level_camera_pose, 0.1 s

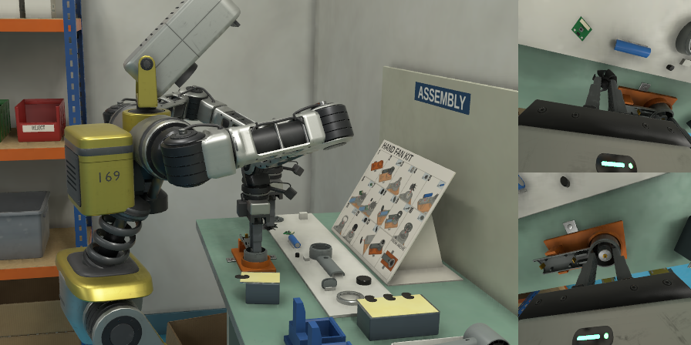R -4 545 1563, 0 100 0, 19 0 -98, 29. L 32 536 1738, 0 100 0, 20 0 -98, 14. Base. Camera 604, 0 23 97, 100 -1 0
R499636641500600500519500402029 L508634684500600500520500402014 B500500500

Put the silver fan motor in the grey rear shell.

R499635641 L508634684500600500520500402008
